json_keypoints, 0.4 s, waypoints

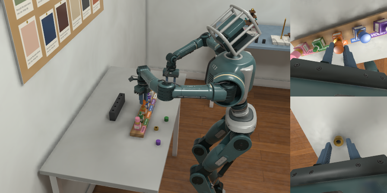R 409 -313 31, -1 0 -100, 100 0 -1, 40. L 520 76 122, 0 0 -100, -50 -87 0, 26. Base. Camera 141 1683 1208, 19 -82 -54, -98 -22 0
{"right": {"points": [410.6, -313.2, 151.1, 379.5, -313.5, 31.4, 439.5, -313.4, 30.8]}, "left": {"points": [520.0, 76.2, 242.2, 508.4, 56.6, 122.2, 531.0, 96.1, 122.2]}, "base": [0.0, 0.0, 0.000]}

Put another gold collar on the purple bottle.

{"right": {"points": [411.0, -312.4, 134.8, 379.7, -312.7, 15.2, 439.7, -312.6, 14.5]}, "left": {"points": [520.9, 77.9, 221.1, 515.5, 69.4, 101.2, 525.5, 86.8, 101.1]}}
